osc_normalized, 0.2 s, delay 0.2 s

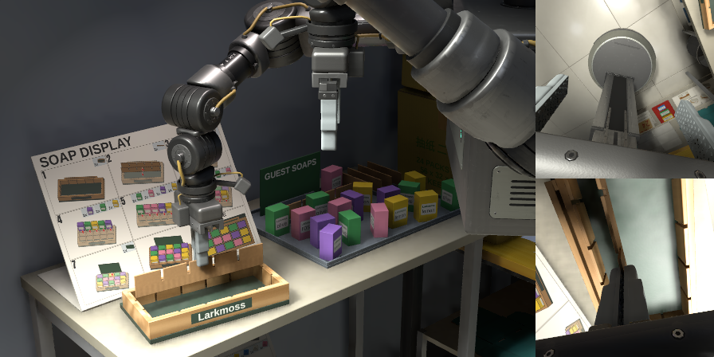R 559 -186 97, 0 0 -100, -58 81 0, 2. L 313 51 428, 0 0 -100, 0 -100 0, 110. Base. Camera 259 1253 821, 11 -92 -36, -99 -11 -2

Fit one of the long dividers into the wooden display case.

[0.001, -0.001, -0.031, 0.000, 0.000, 0.000, 0.99, 0.000, 0.000, 0.000, 0.000, 0.000, 0.000, -1.00, 0.000, 0.000, 0.000]
